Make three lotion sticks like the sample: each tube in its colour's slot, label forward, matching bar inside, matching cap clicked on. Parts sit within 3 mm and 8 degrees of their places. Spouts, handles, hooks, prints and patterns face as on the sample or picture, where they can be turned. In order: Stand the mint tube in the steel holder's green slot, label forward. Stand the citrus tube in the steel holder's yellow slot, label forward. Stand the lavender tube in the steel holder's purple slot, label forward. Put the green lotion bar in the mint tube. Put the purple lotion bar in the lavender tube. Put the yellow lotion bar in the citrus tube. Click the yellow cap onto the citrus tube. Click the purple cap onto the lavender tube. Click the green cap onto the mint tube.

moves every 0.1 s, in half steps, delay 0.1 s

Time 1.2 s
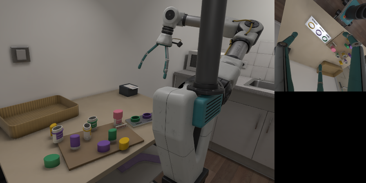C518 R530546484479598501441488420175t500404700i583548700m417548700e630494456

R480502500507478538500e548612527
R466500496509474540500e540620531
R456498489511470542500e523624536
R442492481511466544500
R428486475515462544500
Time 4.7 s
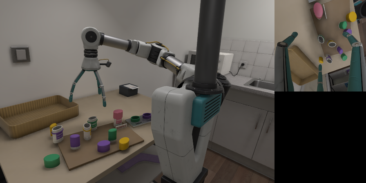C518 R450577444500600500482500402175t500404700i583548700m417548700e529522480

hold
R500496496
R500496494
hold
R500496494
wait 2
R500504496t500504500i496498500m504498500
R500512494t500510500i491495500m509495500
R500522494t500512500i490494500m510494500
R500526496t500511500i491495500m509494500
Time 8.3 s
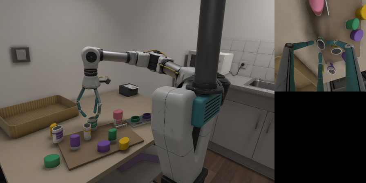C518 R450600443500600500482500402053t500467700i528516700m472516700e529534482

R500544498500500502500t500503500i497499500m503499500
R500532496t500508500i495498500m505497500
R500522496t500505500i495497500
Rt500505500i496497500m504497500
Rt500504500i496497500m504498500
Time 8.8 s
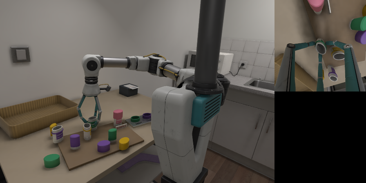C518 R450608443499600500482500402040t500473700i523513700m477513700e530537483

Rt500504499i495497499m505497499
Rt500502500i498499500m502499500
Rt500503499i496498499m504498499
Rt500507498i491495497m509495497
Rt500512497i485492495m515492495
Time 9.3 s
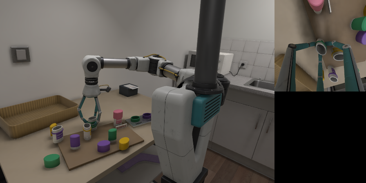C518 R450608443499600500482500402034t500477699i521512699m480511699e530538483

hold
R500496498t500509498i486491496
R500486498
R500472498i487492496m513494496
R504444500t500508498m512494497e504470500
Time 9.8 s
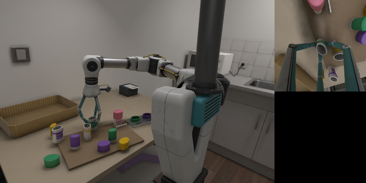C518 R450606443500600500482500402032t500479699i521512699m481511699e530537483

R510416502500502500500t500507498i487493496m511495497e512456502
R524394512500506500500i488493496
R544384523500510500500t500506498m511496497
R567392537500510500500
R587408547500510500500
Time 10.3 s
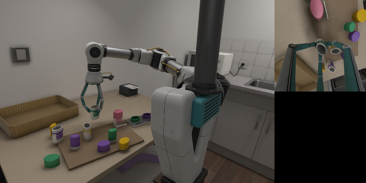C518 R456589446499600500478500402033t500478698i521512699m481511699e536528485

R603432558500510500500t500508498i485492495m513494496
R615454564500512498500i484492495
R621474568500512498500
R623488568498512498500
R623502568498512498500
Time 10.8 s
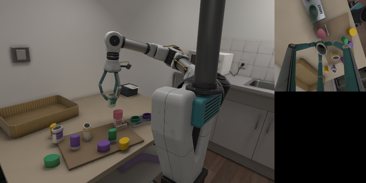C518 R480580461499600500470499405032t500478698i521512699m481511699e559526491

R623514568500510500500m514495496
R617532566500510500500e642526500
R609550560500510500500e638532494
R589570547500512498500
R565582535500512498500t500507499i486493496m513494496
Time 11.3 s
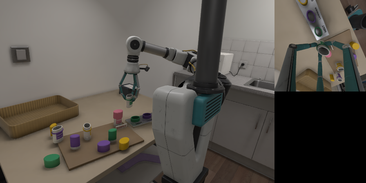C518 R500587472498600499464499407011t500485697i509505695m492507696e586532491

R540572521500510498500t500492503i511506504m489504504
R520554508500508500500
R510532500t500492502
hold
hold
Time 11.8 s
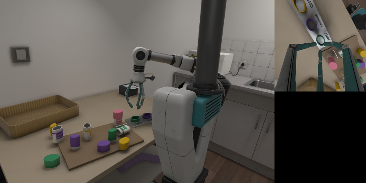C518 R505597475499600499459499409032t500477700i519511699m481511700e592536490

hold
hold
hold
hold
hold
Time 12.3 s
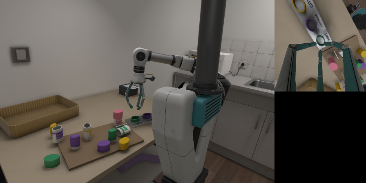C518 R505598475499600499459499409032t500477700i519511699m481511700e593536490

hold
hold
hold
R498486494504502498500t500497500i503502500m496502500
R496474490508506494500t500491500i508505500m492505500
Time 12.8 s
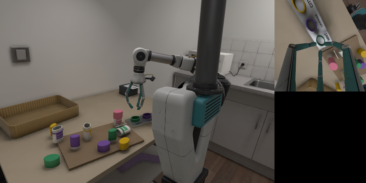C518 R505598475499600499459499409034t500476700i520511699m480511700e592536490

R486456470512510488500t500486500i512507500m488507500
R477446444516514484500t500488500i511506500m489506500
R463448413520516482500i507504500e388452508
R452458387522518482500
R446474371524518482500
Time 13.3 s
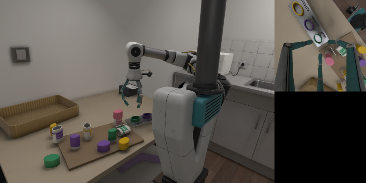C518 R501589465508599510452512413064t500461700i533519699m467519700e575529492

R444490363524518484500e337378460
R444510365524518484500e337358438
R448526371524520484500e335362418
R460552391524520486500e343410416
R467568418524518486500e357456424
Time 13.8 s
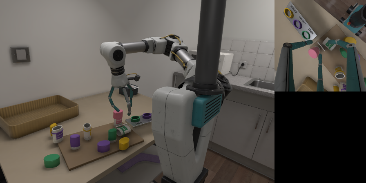C518 R490593439523594526444534425064t500461700i534519699m467519700e540507480

R479566448522516488500e389480438
R490554470518512490500e421486451
R496532486512508494500
hold
hold
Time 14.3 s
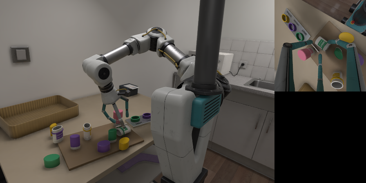C518 R488601435530590533441545433064t500461700i534519699m467519700e524503470

R500500498
hold
hold
R500506498
R500516496e496496496
R500534496e490490490
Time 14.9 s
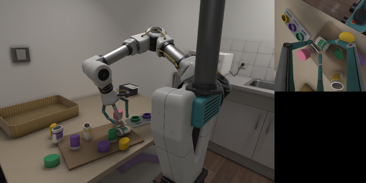C518 R488603435530590533441545433064t500461700i534519699m467519700e524503470

R500546496e482484480
R500546496e482484480
R500540498e484488482
R500528498e490490488
R500518498500500502500
